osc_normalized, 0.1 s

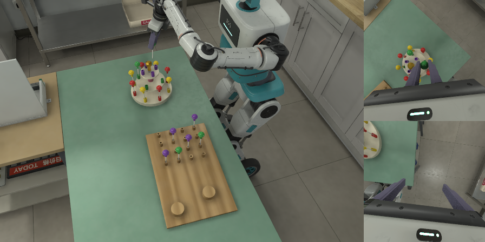R 370 -420 231, 0 0 -100, 0 -100 0, 128. L 476 -91 256, 23 -20 -95, -61 -79 2, 25. Base. Camera 676 1048 1148, -18 -59 -79, -96 29 0

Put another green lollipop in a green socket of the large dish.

[0.000, 0.000, 0.000, 0.000, 0.000, 0.000, -1.00, -0.001, 0.001, -0.112, 0.000, 0.000, 0.000, 0.70, 0.000, 0.000, 0.000]
